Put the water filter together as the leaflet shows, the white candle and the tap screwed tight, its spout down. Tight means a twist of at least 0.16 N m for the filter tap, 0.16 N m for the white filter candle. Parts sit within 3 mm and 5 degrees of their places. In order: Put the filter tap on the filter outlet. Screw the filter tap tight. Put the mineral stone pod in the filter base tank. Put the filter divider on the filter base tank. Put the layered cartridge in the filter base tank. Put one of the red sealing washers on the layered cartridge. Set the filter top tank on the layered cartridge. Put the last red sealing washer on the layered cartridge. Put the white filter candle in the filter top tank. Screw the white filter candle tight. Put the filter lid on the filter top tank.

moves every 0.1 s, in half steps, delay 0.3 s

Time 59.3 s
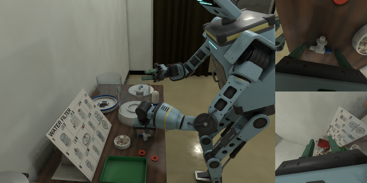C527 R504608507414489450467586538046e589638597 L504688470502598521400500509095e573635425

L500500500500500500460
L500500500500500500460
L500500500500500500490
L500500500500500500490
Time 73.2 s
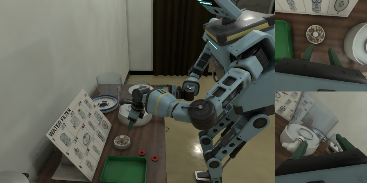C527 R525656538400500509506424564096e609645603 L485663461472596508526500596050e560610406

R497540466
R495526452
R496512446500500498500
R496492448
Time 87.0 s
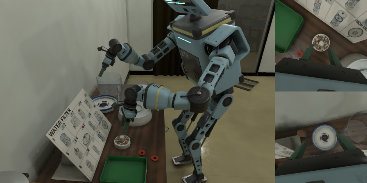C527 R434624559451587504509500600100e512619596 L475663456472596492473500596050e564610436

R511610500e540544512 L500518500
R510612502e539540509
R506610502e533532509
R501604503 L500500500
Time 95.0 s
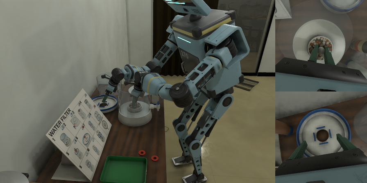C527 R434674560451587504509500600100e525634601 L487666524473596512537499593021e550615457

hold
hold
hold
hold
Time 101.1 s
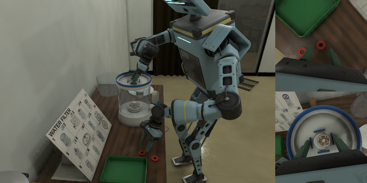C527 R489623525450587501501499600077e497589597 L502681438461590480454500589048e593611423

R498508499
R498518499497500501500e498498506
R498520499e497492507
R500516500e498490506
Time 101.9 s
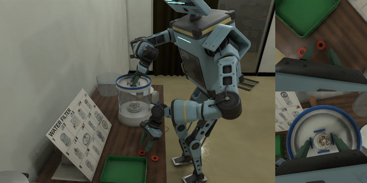C527 R488628524449586500501501600077e497589598 L501681438461590480454500589048e593610423

hold
hold
R498506499501500498516
hold
hold
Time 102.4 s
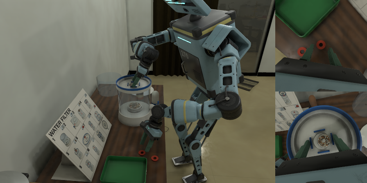C527 R488629524449586500501500600077e496587598 L502681438461590480454500589048e593611423

hold
R500502500
hold
hold
R501476503500498500500e494466504
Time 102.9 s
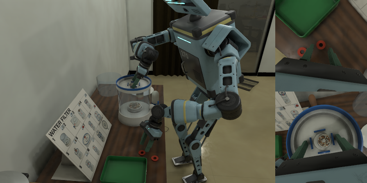C527 R488630524450586500501500600093e496587598 L502681438461590480454500589048e593611423

R503450510501496498494e487428510
R507440535501490496500e483410536
R516450562502484494487e484434567
R520464584503478493500
R522480595503474493492
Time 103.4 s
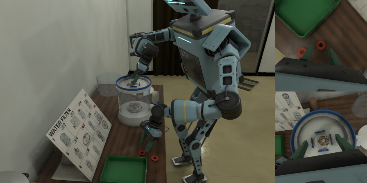C527 R489623526450587499498500600087e495580599 L501681438461590480454500589048e593610423

R522492600503472493500
R522500601504472491492
R519506598504472491500
R518518589503472493494
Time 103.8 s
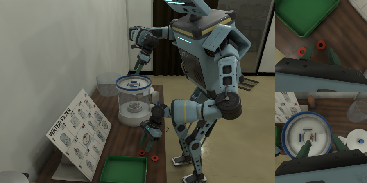C527 R492616541454589493484499599071e493571618 L501681438461590480454500589048e593611423

R511544569502474494500
R505570552502474494493
R509586542501474496500
R518588540500476496495
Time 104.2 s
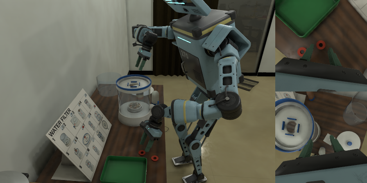C527 R497618562461591486463498593057e497572644 L501681438461590480454500589048e593611423

R526586538500478496500
R524580536499482497500
R513570520501488498500
R499554502500494500500e506518502
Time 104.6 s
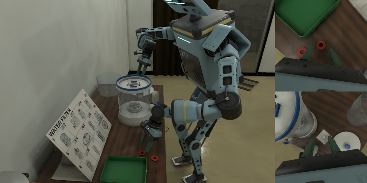C527 R499635572467592480446499584045e505580659 L501681438461590480454500589048e593611423

R495530496500498500500
R497510497
R500502500
hold
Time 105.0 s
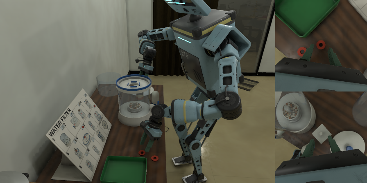C527 R502650576470593477438500579045e511587665 L502681438461590480454500589048e593611423

hold
hold
hold
R497498501
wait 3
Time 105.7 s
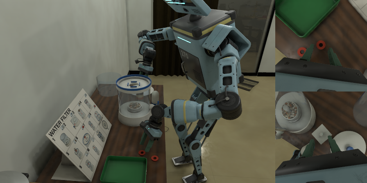C527 R501651576470593477438500579045e510587664 L501681438461590480454500589048e593611423

R495516496
R489530489
R487538488
R486536488
R487534488
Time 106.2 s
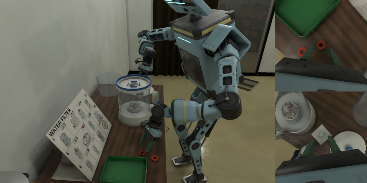C527 R501652576470593477439500579045e510587664 L502681438461590480454500589048e593611423

R489530489
R493520495
hold
hold
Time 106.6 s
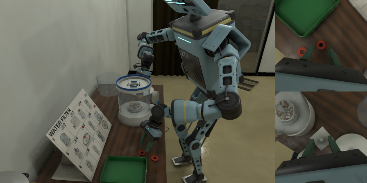C527 R498659574471593477438500579045e509591661 L501681438461590480454500589048e593611423

R500498500500500500460
R500498500500500500460
R500500500500500500461
hold
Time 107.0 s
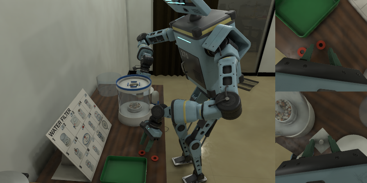C527 R497663573470593477438500579045e509593660 L501681438461590480454500589048e593611423

hold
hold
hold
hold
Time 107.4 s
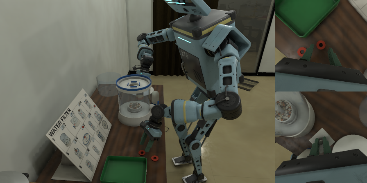C527 R497662573470593477438500579013e509592660 L501681438461590480454500589048e593611423

R501472498500498500500
R501440496500494500500
R497408492500492500500
R497394490500490500500
R497388486499490502500
R497388486499490502500e489438496
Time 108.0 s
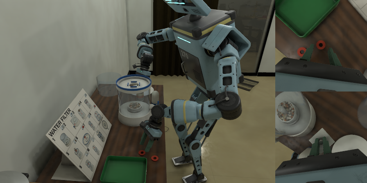C527 R497657572471593477437500578013e508590661 L501681438461590480454500589048e593611423

R497388486500490500500
R497388486500490500500
R497388486500490500500
R495388485499490502500
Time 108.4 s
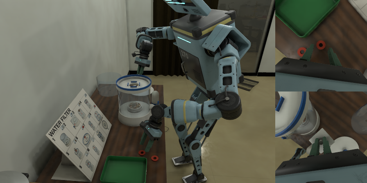C527 R497637571473593475432500574013e506578661 L501681438461590480454500589048e593610423

R496388483499490502500
R497394481500492500500e494444483
R494410467500492500500e487450467
R490432449499490502500e480464453
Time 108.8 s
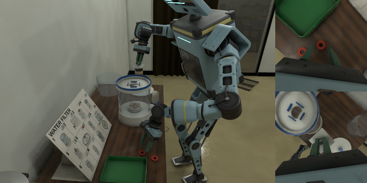C527 R496610568475593473426500567013e505566659 L501681438461590480454500589048e593610423

R485462425497490501500e473474427
R482484406500490500500
R482502396500490500500
R482510394497490501500
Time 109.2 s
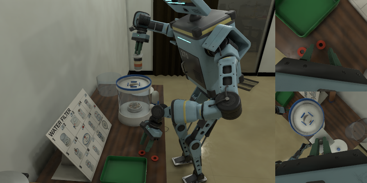C527 R495591561477593472422500562013e502556651 L502681438461590480454500589048e593611423

R482518396497490501500
R483522403499492502500e488506411
R488530428499492502500e494510435
R493532458e496516466
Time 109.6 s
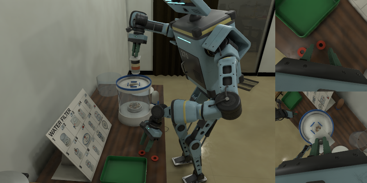C527 R491590539480593470417500556013e496554631 L501681438461590480454500589048e593611423

R497524486e498512488
R498508499500498500500
R499498502
hold
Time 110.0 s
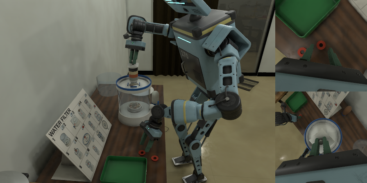C527 R489596524481593469414500551013e494557617 L501681438461590480454500589048e593610423

R502500501
R502510501
R503522503499500497500
R501524503
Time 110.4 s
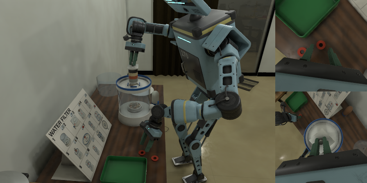C527 R489598523481593468414500550013e494557617 L501681438461590480454500589048e593610423

R502520501
R502518501
R502518501
R500510500
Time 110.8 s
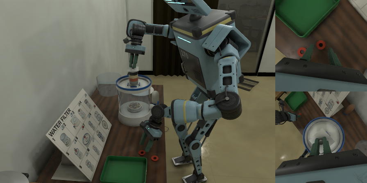C527 R489602523482593468414501550013e493560617 L501681438461590480454500589048e593610423

R500502500
hold
hold
hold
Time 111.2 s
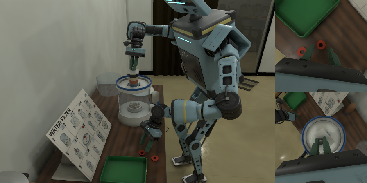C527 R489605523482593468414501550013e493562617 L501681438461590480454500589048e593610423

R500522500
R500548500
R502564501
R502562501
R502556501e500524500
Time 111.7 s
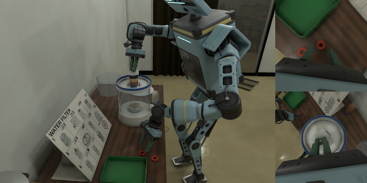C527 R489607523482593468414501550013e493563617 L501681438461590480454500589048e593610423

R502548501e500518500
R502536501
R502526501
R502512501
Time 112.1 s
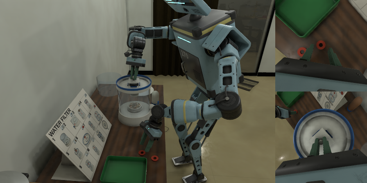C527 R489622523482593468414501551013e493570618 L501681438461590480454500589048e593610423

hold
hold
hold
hold
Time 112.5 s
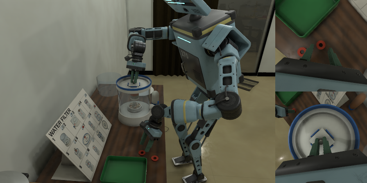C527 R489627523482593468414501551013e493573618 L501681438461590480454500589048e593610423

R500500500500500500515
hold
hold
hold
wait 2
